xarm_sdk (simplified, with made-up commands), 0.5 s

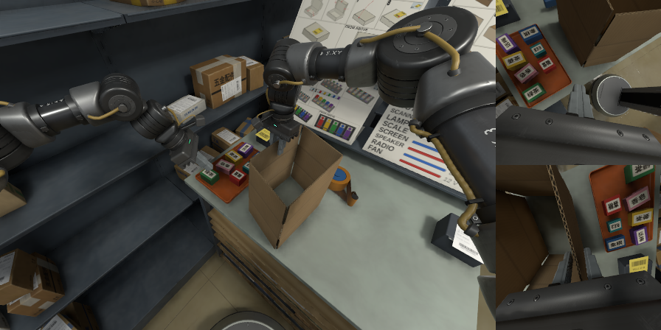R 622 -97 250, 0 0 -100, 73 68 0, 23. L 548 123 244, 4 -52 -85, -100 -10 1, 0. Base. Head 0 47. Camera 131 -1 696, 68 0 -73, 0 -100 0
right.set_servo_cartesian([621.5, -97.4, 250.2, -179.9, -0.1, 133.2])
right.set_gripper_position(179)
left.set_servo_cartesian([547.6, 122.9, 244.1, 179.5, -31.6, -84.2])
left.set_gripper_position(0)
base.move(0.0, 0.0, 0.0)
head.move(-0.1, 46.9)

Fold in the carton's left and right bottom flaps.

right.set_servo_cartesian([621.0, -96.6, 251.5, -179.9, 0.0, 133.3])
right.set_gripper_position(265)
left.set_servo_cartesian([546.9, 123.4, 244.7, 179.6, -31.7, -84.3])
left.set_gripper_position(1)
base.move(0.1, 0.0, 0.0)
